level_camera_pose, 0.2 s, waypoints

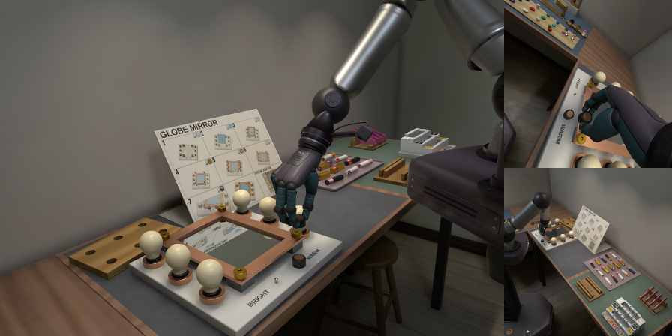R 76 320 653, 0 100 0, -77 0 -63, 20, tips 15 29 124, 24 64 126, 6 64 125, -10 42 56, -22 42 51. Base. Camera 436, -2 31 95, 100 6 0
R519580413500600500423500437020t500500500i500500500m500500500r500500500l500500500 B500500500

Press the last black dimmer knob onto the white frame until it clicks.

R506591394500600500436500423005t502520494i498490497m499491497l501500500 B500501500
